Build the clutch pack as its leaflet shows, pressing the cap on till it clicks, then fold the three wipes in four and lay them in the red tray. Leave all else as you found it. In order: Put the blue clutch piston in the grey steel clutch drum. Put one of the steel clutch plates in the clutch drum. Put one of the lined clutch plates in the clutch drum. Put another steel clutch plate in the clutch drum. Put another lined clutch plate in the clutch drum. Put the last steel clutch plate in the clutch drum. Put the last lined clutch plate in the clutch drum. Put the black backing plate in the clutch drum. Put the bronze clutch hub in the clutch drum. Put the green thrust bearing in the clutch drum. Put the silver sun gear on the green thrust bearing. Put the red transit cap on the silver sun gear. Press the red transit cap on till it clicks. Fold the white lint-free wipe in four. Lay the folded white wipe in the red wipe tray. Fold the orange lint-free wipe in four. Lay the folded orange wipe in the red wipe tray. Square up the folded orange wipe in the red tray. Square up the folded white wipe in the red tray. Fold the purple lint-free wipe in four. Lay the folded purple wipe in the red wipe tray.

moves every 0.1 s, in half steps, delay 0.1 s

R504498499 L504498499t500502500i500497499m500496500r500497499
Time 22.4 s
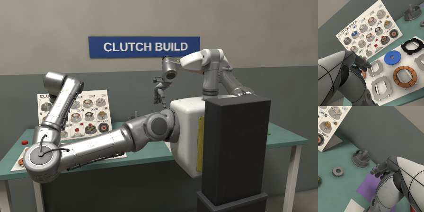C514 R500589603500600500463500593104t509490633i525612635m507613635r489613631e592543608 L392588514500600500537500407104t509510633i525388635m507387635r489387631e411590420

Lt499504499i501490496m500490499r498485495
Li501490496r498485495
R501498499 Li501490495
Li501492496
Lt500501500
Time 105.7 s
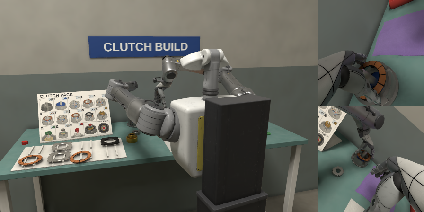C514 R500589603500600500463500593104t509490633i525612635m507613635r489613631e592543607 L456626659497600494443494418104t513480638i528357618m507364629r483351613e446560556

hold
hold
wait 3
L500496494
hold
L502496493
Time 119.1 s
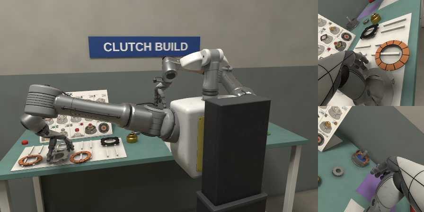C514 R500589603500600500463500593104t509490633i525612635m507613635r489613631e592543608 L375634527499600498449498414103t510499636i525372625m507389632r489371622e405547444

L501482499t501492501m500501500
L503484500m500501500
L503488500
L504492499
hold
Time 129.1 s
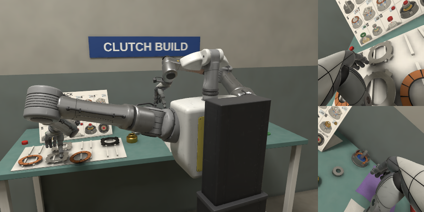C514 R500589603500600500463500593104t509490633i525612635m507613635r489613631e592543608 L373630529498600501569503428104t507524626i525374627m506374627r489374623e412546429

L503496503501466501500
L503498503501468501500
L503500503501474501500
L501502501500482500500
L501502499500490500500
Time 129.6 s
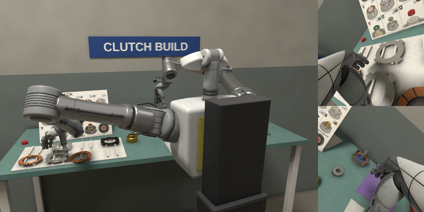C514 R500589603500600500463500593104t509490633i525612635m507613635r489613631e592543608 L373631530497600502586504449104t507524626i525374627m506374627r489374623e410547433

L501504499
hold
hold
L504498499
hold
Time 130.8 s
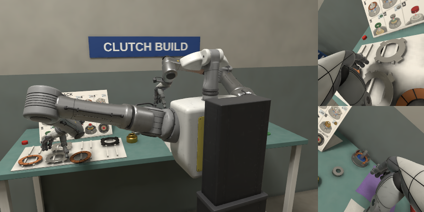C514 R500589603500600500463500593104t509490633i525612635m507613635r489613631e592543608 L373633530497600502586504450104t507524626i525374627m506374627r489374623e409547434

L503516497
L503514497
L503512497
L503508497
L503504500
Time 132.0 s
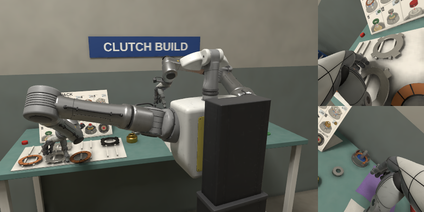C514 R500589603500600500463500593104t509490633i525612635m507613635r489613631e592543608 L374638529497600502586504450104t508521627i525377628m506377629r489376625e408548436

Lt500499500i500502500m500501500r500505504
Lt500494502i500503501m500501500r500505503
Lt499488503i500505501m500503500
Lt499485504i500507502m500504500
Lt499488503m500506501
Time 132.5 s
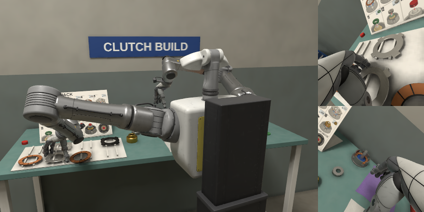C514 R500589603500600500463500593104t509490633i525612635m507613635r489613631e592543608 L374638529497600502586504450104t508516629i525384632m506379631r489383629e408548436

Lt499488503i500505502m500509502r500503502
Lt498489502m500510503
Lt498489502i500504502m500512503r501504502
Lt499489503i500505503m500513505r501505500
Lt498493502i500503502m500512504
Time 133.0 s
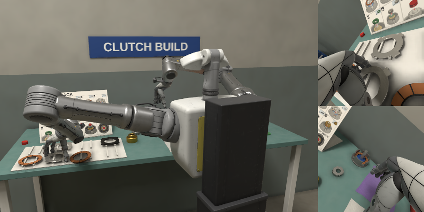C514 R500589603500600500463500593104t509490633i525612635m507613635r489613631e592543608 L374638529497600502586503450104t509513631i525388634m507377631r489387632e408548436

Lt498495502i500502502m500511504r500502499
Lt499496501i500500501m500509502
L503498497t499496501r500499500
L503496497t499497501i499500500
L503494497t499497501m500508502r500501500
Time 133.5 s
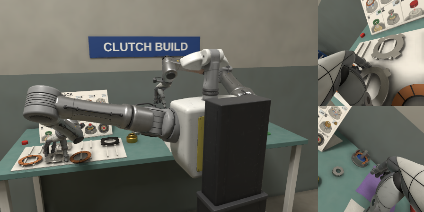C514 R500589603500600500463500593104t509490633i525612635m507613635r489613631e592543608 L373637529497600502586504450104t508515631i525388635m507379633r489389631e409548435

L503490497t500497501i500499500
L503484500t500497501r500502501
L503482500
L503484500
L503488500
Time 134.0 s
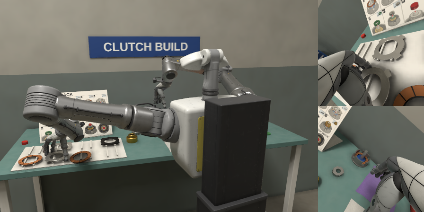C514 R500589603500600500463500593104t509490633i525612635m507613635r489613631e592543608 L373635529497600502587504450104t508517630i525387635m507380634r488391631e409547435

L504490499i500499500
hold
hold
L501496499
Lm499506501
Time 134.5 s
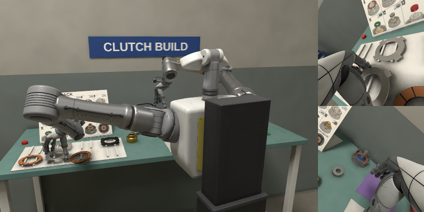C514 R500589603500600500463500593104t509490633i525612635m507613635r489613631e592543608 L374634529497600502586504450104t508517630i525388635m507380634r488391632e409547434

hold
Li500497499r499492498
Lm500506501r498492498
Li500497499r497492498
Li500497499r498492497
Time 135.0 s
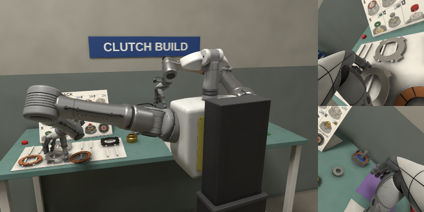C514 R500589603500600500463500593104t509490633i525612635m507613635r489613631e592543608 L373634529497600502586504450104t508517630i525386634m506380634r487385630e409547434

Li500497499r500492497
Li500497499r501492497
Li500497499r501494498
Li501497499r500495498
Li501497498r500496498
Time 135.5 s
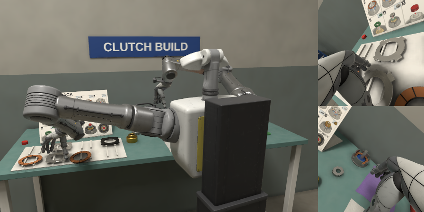C514 R500589603500600500463500593104t509490633i525612635m507613635r489613631e592543608 L373634529497600502586504450104t508514631i525382633m506385635r486373626e409547434

Li500497498r500497499
Lr500498499
Li500497499r500498500
hold
Lt500503498i500498498m500495497r502510503
Lt499506496i500495497m500492495r502506501
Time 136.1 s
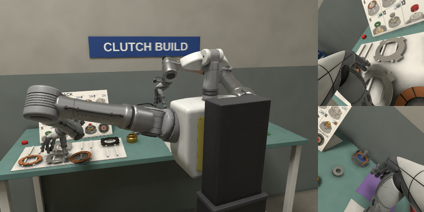C514 R500589603500600500463500593104t509490633i525612635m507613635r489613631e592543608 L373634529497600502586504450104t508513631i525379632m506386635r486368625e409547434

L504498499499500499500t499510495i500493494m500489493r502503498
Lt499511495i500493494m500490493r501496495
L504498499t499507497
L506498497499500499500m500497498
L507498496
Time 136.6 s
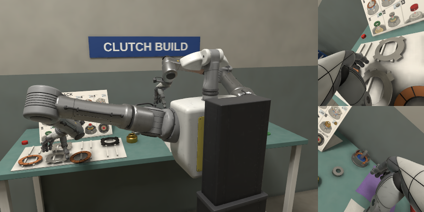C514 R500589603500600500463500593104t509490633i525612635m507613635r489613631e592543608 L374634529498600501586503450104t507524626i525372625m506372625r489372622e409547434

L506498497500500497500
L504498496500500497500
hold
L504496499499502499500
hold
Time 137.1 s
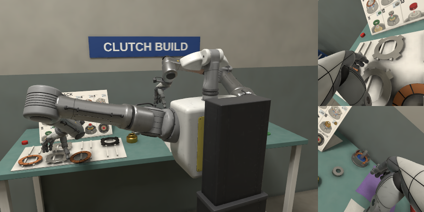C514 R500589603500600500463500593104t509490633i525612635m507613635r489613631e592543608 L375634528500600501587501450104t507524626i525372625m506372625r489371622e410547434

L504498499
hold
hold
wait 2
L501502499
L501506499
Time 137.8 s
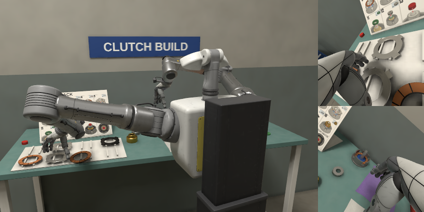C514 R500589603500600500463500593104t509490633i525612635m507613635r489613631e592543608 L375634528500600500586500449104t507524626i525372625m506372625r489371622e410547434

L503510500
L503512500
L503512497
L503508497
hold
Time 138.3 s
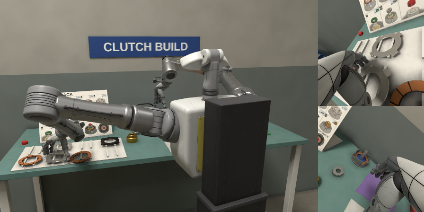C514 R500589603500600500463500593104t509490633i525612635m507613635r489613631e592543608 L375638528500600500586500449104t507524626i525372625m506372625r489371622e409547435

L503500500
hold
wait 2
Lt500496502m500504504
Lt502486506m501509503
Lt501492504m501509503
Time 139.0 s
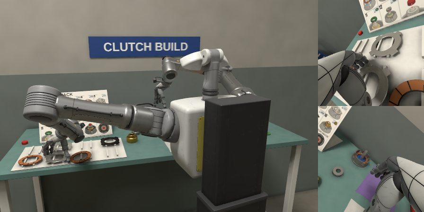C514 R500589603500600500463500593104t509490633i525612635m507613635r489613631e592543608 L375638528500600500586500449104t507524626i525372625m506373626r489371622e409548435

Lt501491504m501509503
Lt503481506m500504504
Lt503477507m499506503
Lt503477506
Lt503477506
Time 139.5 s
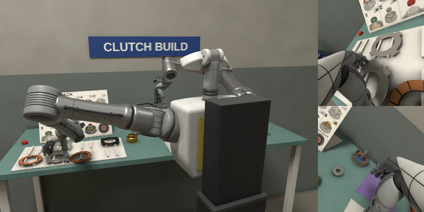C514 R500589603500600500463500593104t509490633i525612635m507613635r489613631e592543608 L375638528500600500586500449104t509511632i525372625m507374630r489371622e409547435

Lt504475505
Lm501513503
Lt503479504m501515503
hold
hold
L501500499
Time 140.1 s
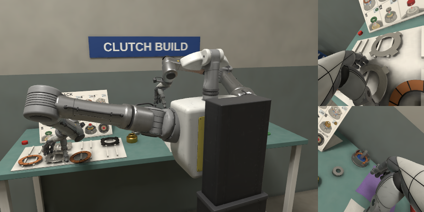C514 R500589603500600500463500593104t509490633i525612635m507613635r489613631e592543608 L375638528501600500586499449104t509508633i525372625m507371629r489371622e409547435

hold
L501498499
L501496499
L501492499
L501488499
L501486499
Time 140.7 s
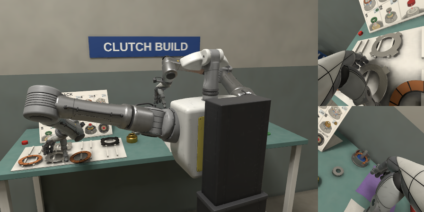C514 R500589603500600500463500593104t509490633i525612635m507613635r489613631e592543608 L375637528501600500586499449104t509506634i525372625m507370628r489371622e409547435

L503484497
L503486497
L501488499
L501492499m500508502
L501494499t501495501m500502500
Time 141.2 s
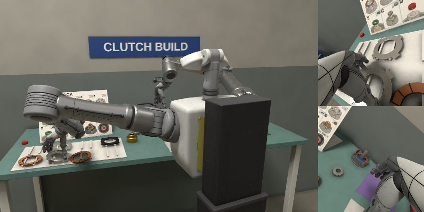C514 R500589603500600500463500593104t509490633i525612635m507613635r489613631e592543608 L375634528501600500586499449098t511492637i525372625m507383631r489371622e410547434

Lm500501500
L503496500t500497500m501500501
Lt503482501m500504502
Lt503480500
Lt503481500
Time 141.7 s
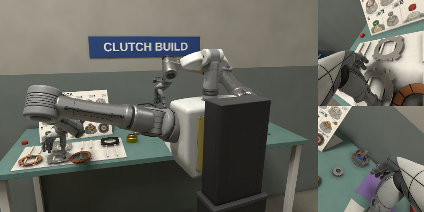C514 R500589603500600500463500593104t509490633i525612635m507613635r489613631e592543608 L375633528500600500586500449092t512486638i525372625m508384632r489371622e410547433

Lt502486499
Lt501491499
hold
Lt497519498i500533510m499521502r500535510
Lt496527497i500530510m499518502r500534510
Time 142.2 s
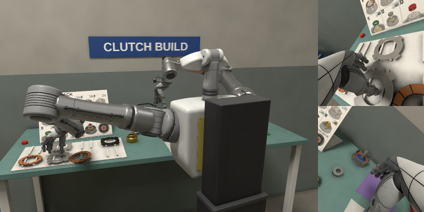C514 R500589603500600500463500593104t509490633i525612635m507613635r489613631e592543608 L375633529500600500586500449066t516463637i525373625m507388633r489372622e410547433

L503496497t496529497m500510502r500523506
Lt497522498i499502502m500495501r500500501
L504496499501498501500t497517499i500494501m500490500r500492500
Lt498513499i500491500m500489499r500489500
L504496499500498503500t498511499i500491500m500489500r500490500
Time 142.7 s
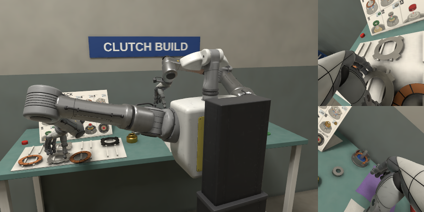C514 R500589603500600500463500593104t509490633i525612635m507613635r489613631e592543608 L375633528500600500586500450084t510499634i525398635m507399636r489398632e410547433

L504496499501498504500t499510497i500490498m500489498r500489498
L506496497t499509497i500492497m500491498r500491497
L506496497501498501500i500495497m500494497
L506496497501498501500i500495497
L504496499t500501499i500495497
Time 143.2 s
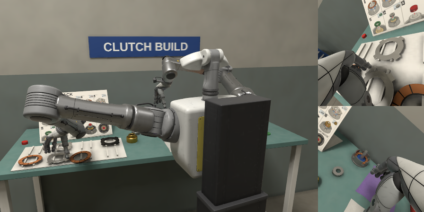C514 R500589603500600500463500593104t509490633i525612635m507613635r489613631e592543608 L376632528498600501587503451104t508515631i525387635m507383633r489382629e410547433

L504496499501500501500
L504496499501500504500
hold
hold
hold
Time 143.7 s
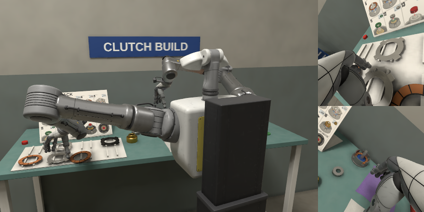C514 R500589603500600500463500593104t509490633i525612635m507613635r489613631e592543608 L376632528496600502587505451104t508515630i525387635m507382632r489382629e410547432

hold
Li501492497m499492499r497487495
Lr496485494
Li501493497m499492499r497487495
Li501492496m500494500r499492496
Li501493496m500495500r500494497
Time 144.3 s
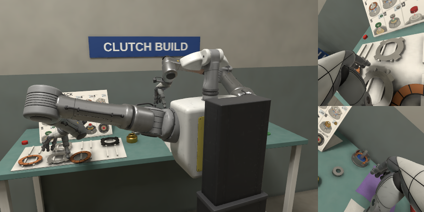C514 R500589603500600500463500593104t509490633i525612635m507613635r489613631e592543608 L376632528496600502587505451104t508515630i526380632m506372631r485366622e410547432

Lm500495499r500494498
Li500493496m500495499
Li500493496
hold
Li501493496
Li501493496
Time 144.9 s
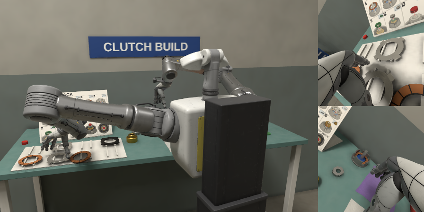C514 R500589603500600500463500593104t509490633i525612635m507613635r489613631e592543608 L376632528496600502587505451104t508515630i526374629m506365630r485360620e410547432

Li501493496
Li501493496
Li501493495
L504500499
L504504499i500496497
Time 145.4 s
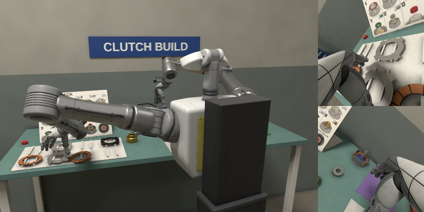C514 R500589603500600500463500593104t509490633i525612635m507613635r489613631e592543608 L376632528496600502587505451104t508515630i527366624m506365630r485360620e410547433

L504508499i500496497
L504512496
L506516497
L506514497
L504510499
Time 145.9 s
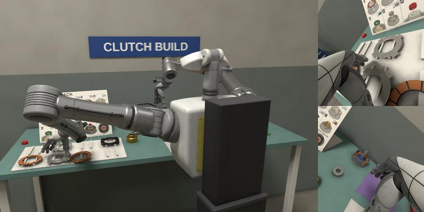C514 R500589603500600500463500593104t509490633i525612635m507613635r489613631e592543608 L377636528496600502587505451104t508516630i527365624m506365630r485360620e410547433

L503506497
L503502497
hold
hold
L503498500m501511503
Lm501518506
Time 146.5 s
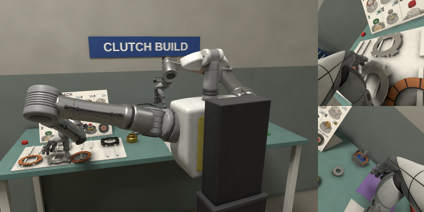C514 R500589603500600500463500593104t509490633i525612635m507613635r489613631e592543608 L377637527496600502587505451104t508515630i527365624m506365631r485360620e409547434

Lm501518505
Lm500518503
Lm501518503
Lm501518502
Lm501518502
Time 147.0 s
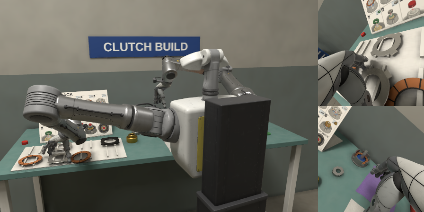C514 R500589603500600500463500593104t509490633i525612635m507613635r489613631e592543608 L377637528496600502587505451104t507521628i527365623m508385636r485360620e409547434

Lm500518502
Lm499518501
L503498497500500497500
hold
hold
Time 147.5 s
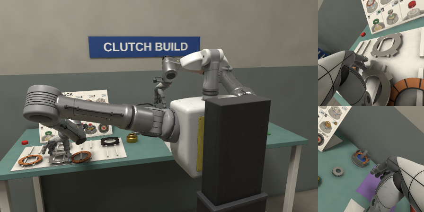C514 R500589603500600500463500593104t509490633i525612635m507613635r489613631e592543608 L377637528496600502587504451104t507524626i527365623m507388636r485360620e409547434

L501498499
L503496500
L503494500
L503492500
L503488497
L503484497
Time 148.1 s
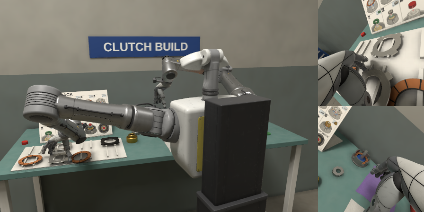C514 R500589603500600500463500593104t509490633i525612635m507613635r489613631e592543608 L377636528497600502587504451104t507525626i527365623m507389637r485360620e410547433

L503484500
L503484500
L503486500
L501488499
L503490497
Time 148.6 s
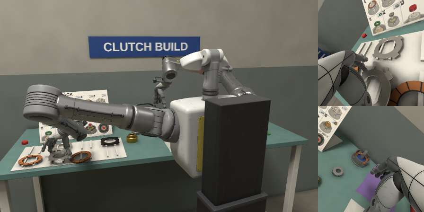C514 R500589603500600500463500593104t509490633i525612635m507613635r489613631e592543608 L377633528497600502587504451104t507525626i527365623m507389637r485360620e410546432

hold
hold
L503496500
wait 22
L504492502
L507484504
L512474510e497508503
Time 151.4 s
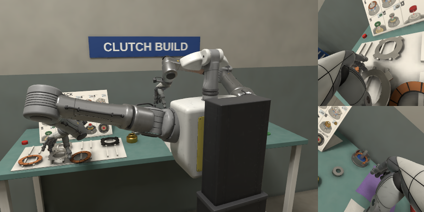C514 R500589603500600500463500593104t509490633i525612635m507613635r489613631e592543608 L377633528497600502587504451104t507525626i527364623m507389637r485360620e411546432

L519464515
L525452523499502501500
L532446530499506501500
L539452538500518500500
L542464541499526499500
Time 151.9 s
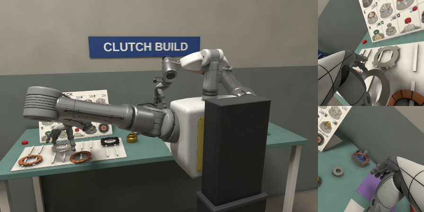C514 R500589603500600500463500593104t509490633i525612635m507613635r489613631e592543608 L383622534496600502586504448104t507525626i527364623m507389637r485360620e410547433

L540476539499530499500
L536484535499532499500
L535488533500532500500
L533488532500532500500
L535490533499532499500
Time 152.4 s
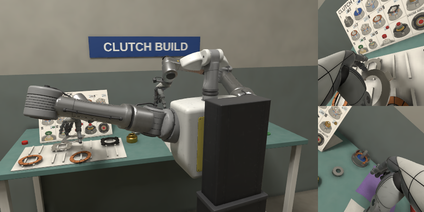C514 R500589603500600500463500593104t509490633i525612635m507613635r489613631e592543608 L392617544498600502568503426104t507525626i527364623m507389637r485360620e408547437

L533490535499532499500
L535488536500532500500
L537488536501532499500
L537488536500532497500
L537490539500532500500
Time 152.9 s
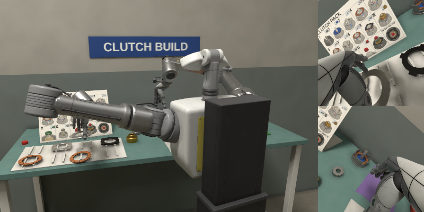C514 R500589603500600500463500593104t509490633i525612635m507613635r489613631e592543608 L400616553499600501545502411104t507525626i527364623m507389637r485360620e406546442

L540490542500532500500
L543490545500530500500
L544490549501530499500
L547492552501532499500e489492558
L550492558503532500500
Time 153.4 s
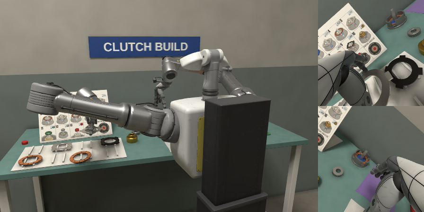C514 R500589603500600500463500593104t509490633i525612635m507613635r489613631e592543608 L412614566500600501514501401104t507525626i527364623m507389637r485360620e403546455

L554490562503530500500
L555492564503530500500
L554492565503530500500
L555492566504530502500
L551492562504526502500
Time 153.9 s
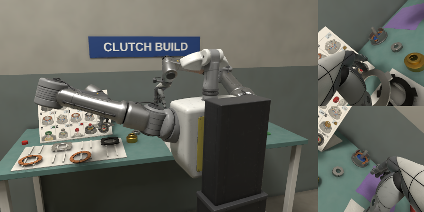C514 R500589603500600500463500593104t509490633i525612635m507613635r489613631e592543608 L424613582500600502488502401104t507525626i527364623m507389637r485360620e401545470

L533494538503516500500
L514496512
L503496497
hold
hold
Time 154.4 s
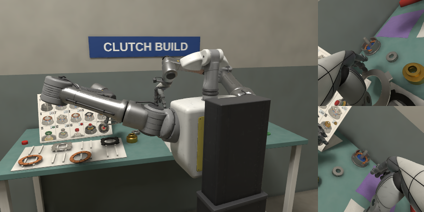C514 R500589603500600500463500593104t509490633i525612635m507613635r489613631e592543608 L431612590501600504476504403104t507525626i527364623m507389637r485360620e401545480

hold
L503498500
L501498499
hold
hold
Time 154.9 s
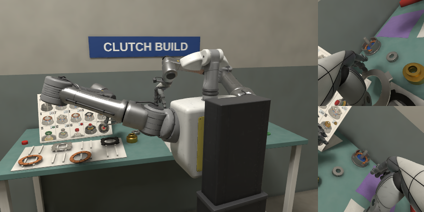C514 R500589603500600500463500593104t509490633i525612635m507613635r489613631e592543608 L431613590501600504476504403104t507525626i527364623m507389637r485360620e401545480

hold
L525496526501512501500e506494541
L547494555501524501500
L555492572501528501500
L552494572503524500500
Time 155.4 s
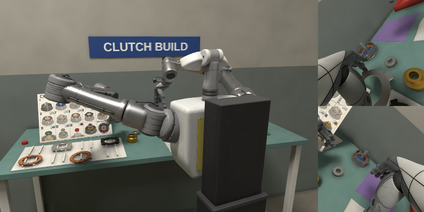C514 R500589603500600500463500593104t509490633i525612635m507613635r489613631e592543608 L438612600501600504463504407104t507525626i527364622m507390637r485360620e403544492

L546494572503520500500
L544492572503518500500
L541492574503514500500e529508588
L538494577503510500500
L532494580501508501500
